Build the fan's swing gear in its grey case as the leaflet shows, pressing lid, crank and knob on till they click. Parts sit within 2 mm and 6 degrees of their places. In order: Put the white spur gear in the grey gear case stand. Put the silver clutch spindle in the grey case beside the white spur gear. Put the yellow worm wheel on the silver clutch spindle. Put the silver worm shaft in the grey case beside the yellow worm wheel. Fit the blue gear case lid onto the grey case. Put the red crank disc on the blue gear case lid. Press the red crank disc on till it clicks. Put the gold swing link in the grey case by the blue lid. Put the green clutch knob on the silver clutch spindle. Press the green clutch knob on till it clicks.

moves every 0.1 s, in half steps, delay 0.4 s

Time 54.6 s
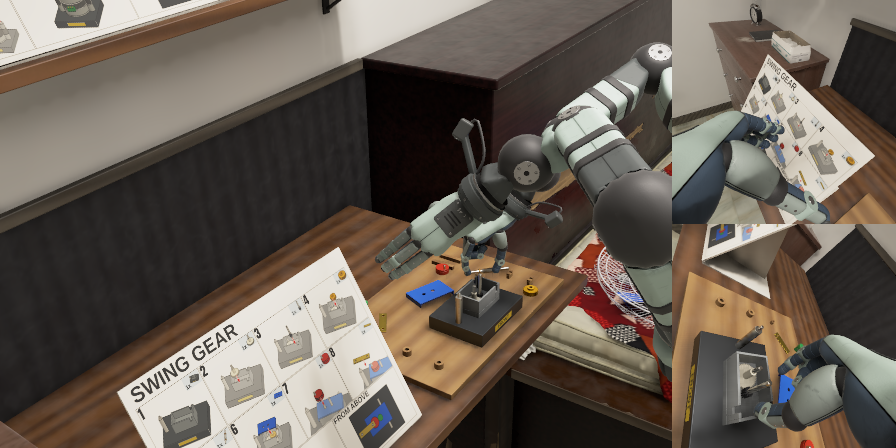C528 R555693564496600498402496480025t513514604i513565605m505537562r492534555e638619601 L515639490464567565573477564081t513510603i518411604m503411605r489410602e566595417

R562566536503476498500
R547562526503480498500
R532554516502486499500
R518538508502492499500
R509520504
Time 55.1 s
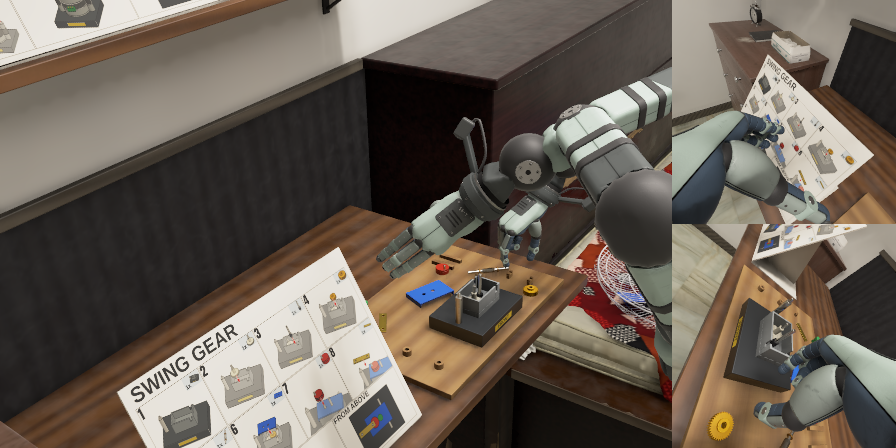C528 R574702576499600499409498458025t513514604i513565605m505537562r492534555e659631608 L516639491463567565573477564081t513510603i518411604m503411605r489410602e566595417

hold
hold
hold
R501514497
R500530496
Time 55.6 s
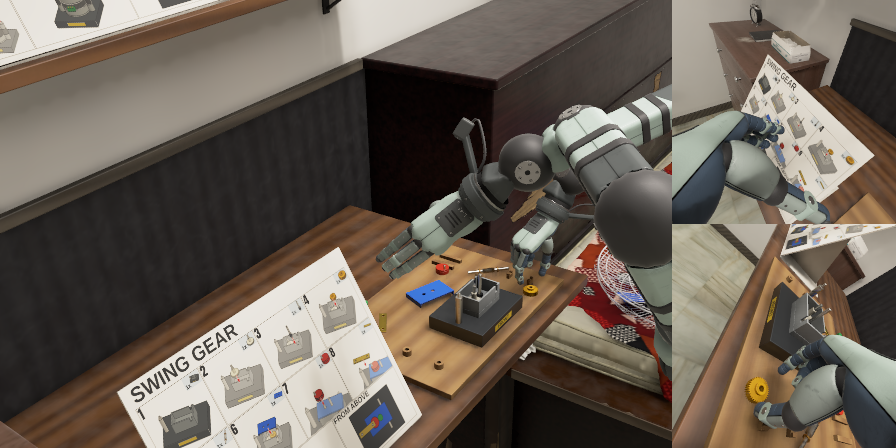C528 R579711578500600500413500451025t513514604i513565605m505537562r492534555e661635609 L515639491463567565573477564081t513510603i518411604m503411605r489410602e566595417

R502534495
R501524497
R502512499
hold
hold
hold
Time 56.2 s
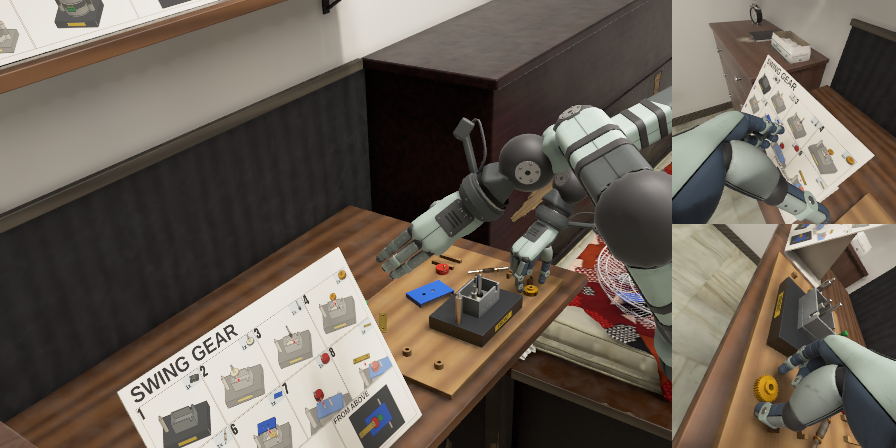C528 R579716578500600500413500451025t513514604i513565605m505537562r492534555e659637609 L515639491463567565573477564081t513510603i518411604m503411605r489410602e566595417

Rt500502500i500498500
Rt500505500i500495500
hold
Rt500505500i500495500
Rt500504500i500495500
Rt500504500i500495500
Rt500504500i500495500
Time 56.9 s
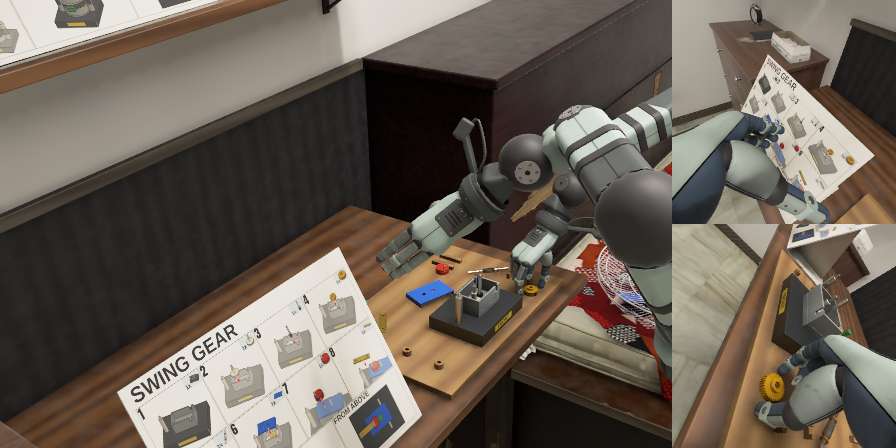C528 R579717578500600500413500451021t513516604i513562605m505537562r492534555e659637610 L515639491463567565573477564081t513510603i518411604m503411605r489410602e566595417

Rt500504500i500494500
Rt500501500i500498500
Rt501505499i501494498m500500499r500500499
Rt500509498i501491497m500500497r500500497
Rt501509498
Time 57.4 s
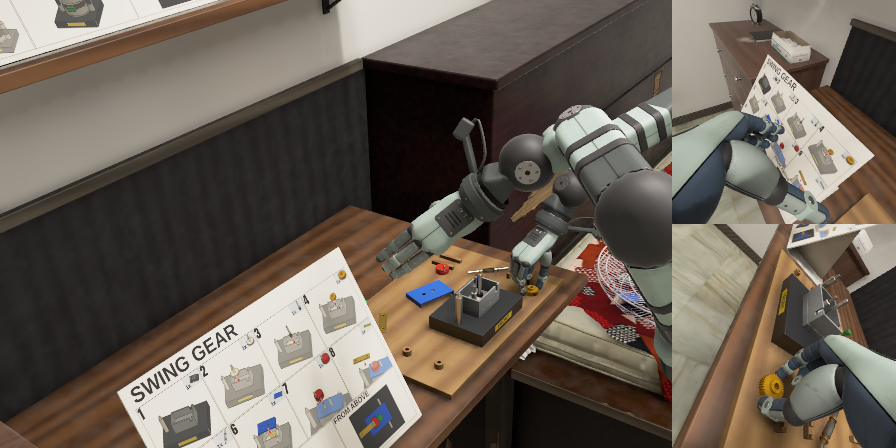C528 R579717578500600500413500451013t513521605i513556606m505537562r492534555e659637610 L515639490463567565573477564081t513510603i518411604m503411605r489410602e566595417

Rt501510498i501491498m500500497
Rm500500497r500500498
Rr500500498
R501496497m500500497r500500498
R495482496
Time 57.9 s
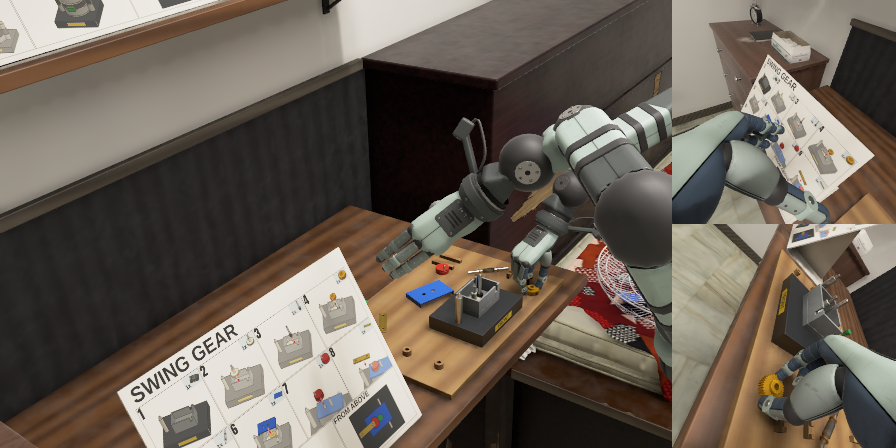C528 R579717578500600500413500451012t513521605i513554605m505537559r492534553e659637610 L515639491463567565573477564081t513510603i518411604m503411605r489410602e566595417

R489464492500502500500m500500497r500500498
R476446482500506500500
R460434470500508500500
R446428462500508500500m500501498r500501498e451456486
R440428458500510500500
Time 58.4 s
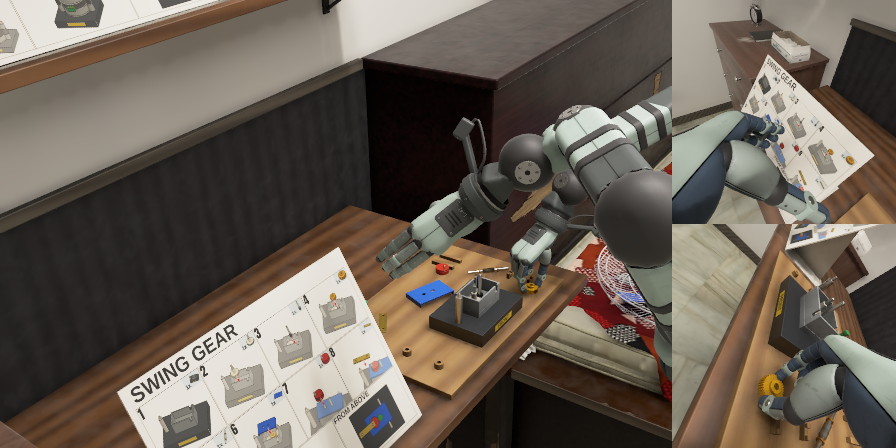C528 R578714577500600500412500452012t513521605i513554606m506537556r492534550e659635609 L515639491463567565573477564081t513510603i518411604m503411605r489410602e566595417

R437434457501510502500
R438442459501510502500
R443456461500508500500r500501499
R450474464500506500500
R465498474498504501500
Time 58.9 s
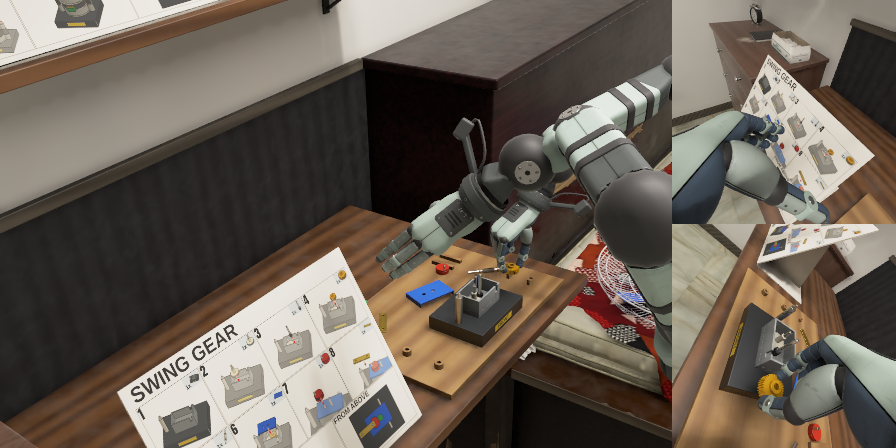C528 R564697569500600500409500459012t513521605i513554606m506538553r492535548e646624605 L515639491463567565573477565081t513510603i518411604m503411605r489410602e566595417

R480516486
R493514495501502502500
hold
hold
hold
